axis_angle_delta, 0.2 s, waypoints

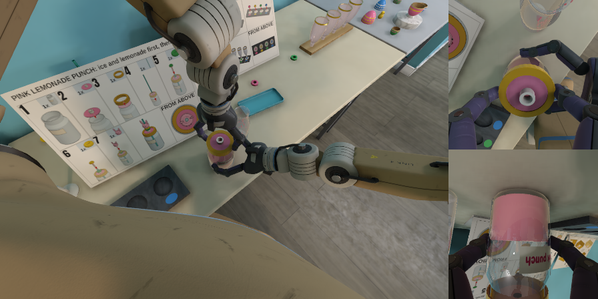R 320 128 59, 0 87 -50, -100 0 0, 71, tips 0 -49 145, 0 38 147. L 324 136 125, 0 -1 -100, 1 -100 1, 65, tips 0 46 146, 0 -36 146. Base. Camera 82 24 581, 44 17 -88, 37 -93 0

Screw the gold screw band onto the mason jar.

right position: 0.1 -0.2 0.0; rotation: -0.73 0.68 -0.05 0.2; gripper: 5.6; thumb: 0.0 3.5 -0.6; index: 0.0 -4.9 -1.9
left position: 0.2 0.2 0.0; rotation: 0.03 0.01 -1.00 17.0; gripper: 5.1; thumb: 0.0 -3.5 -0.8; index: 0.0 4.7 -1.9
base: 0.0 0.0 0.0
